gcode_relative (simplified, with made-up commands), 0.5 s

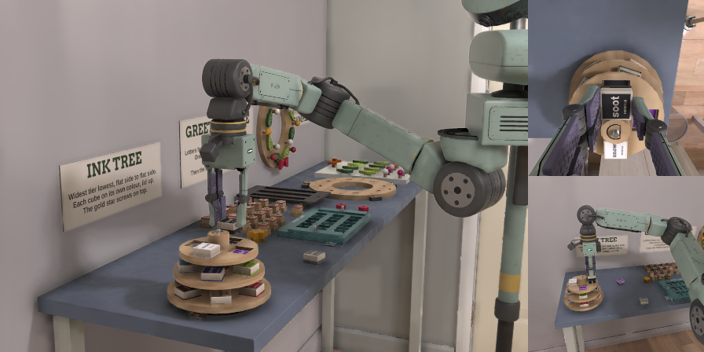R 673 177 149, 0 0 -100, -96 28 0, 33. Camera 445 1316 450, 14 -97 -19, -99 -14 0

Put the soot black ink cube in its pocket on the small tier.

G91 G1 X0.8 Y0.0 Z-18.5 A0.0 B0.0 C-0.5 S17.6
